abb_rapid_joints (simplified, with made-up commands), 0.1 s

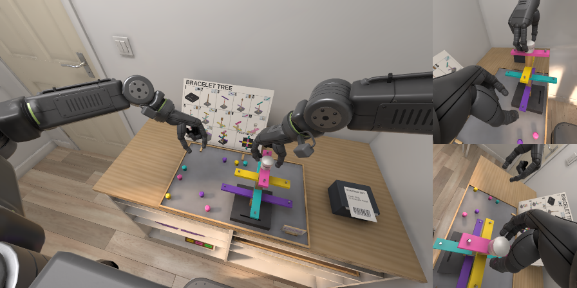R joints 121 33 -120 116 105 -43 9, 434 -37 306, -7 -17 -98, 39 90 -18, 39, tips 12 13 105, 20 65 105, 5 65 105, -9 35 50, -18 34 46. L joints 89 67 -92 111 123 -53 -8, 435 160 299, -38 -32 -87, -64 77 -1, 17, tips 13 -19 105, 13 -61 106, 5 -36 62, -8 -34 56, -18 -33 50. Torso joints 804. Base. Camera 130 21 673, 65 17 -74, 26 -97 0
T_ROB_R: MoveAbsJ [121.3,32.8,-119.8,116.3,104.8,-43.0,9.0], v10, fine, tool0;
T_ROB_R: g_MoveTo 39.4;
T_ROB_R: Set_thumb [12.3,13.1,104.6];
T_ROB_R: Set_index [19.9,64.8,105.0];
T_ROB_R: Set_middle [5.0,65.4,105.2];
T_ROB_R: Set_ring [-8.7,34.9,50.0];
T_ROB_R: Set_little [-18.3,33.7,45.7];
T_ROB_L: MoveAbsJ [89.2,66.9,-92.4,111.4,123.2,-53.4,-8.1], v10, fine, tool0;
T_ROB_L: g_MoveTo 17.5;
T_ROB_L: Set_thumb [12.8,-18.5,104.6];
T_ROB_L: Set_index [13.2,-60.9,105.7];
T_ROB_L: Set_middle [5.4,-36.3,62.5];
T_ROB_L: Set_ring [-8.3,-34.0,55.9];
T_ROB_L: Set_little [-18.0,-33.0,50.4];
Set_torso [804.3];
Set_base [0.0,0.0,0.0];

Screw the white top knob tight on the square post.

T_ROB_R: MoveAbsJ [110.2,33.8,-108.6,107.4,120.0,-55.9,-36.9], v500, fine, tool0;
T_ROB_R: g_MoveTo 39.7;
T_ROB_R: Set_thumb [12.6,13.2,104.6];
T_ROB_R: Set_middle [5.3,65.2,105.2];
T_ROB_R: Set_ring [-8.7,34.0,54.4];
T_ROB_R: Set_little [-17.4,33.5,48.3];
T_ROB_L: MoveAbsJ [89.1,66.9,-92.4,111.4,123.2,-53.3,-8.2], v10, fine, tool0;
T_ROB_L: Set_thumb [12.9,-18.5,104.6];
T_ROB_L: Set_index [13.2,-61.1,105.7];
T_ROB_L: Set_middle [5.4,-36.4,62.6];
T_ROB_L: Set_ring [-8.3,-34.0,56.0];
T_ROB_L: Set_little [-17.9,-33.0,50.5];
Set_base [-0.1,-0.2,0.0];
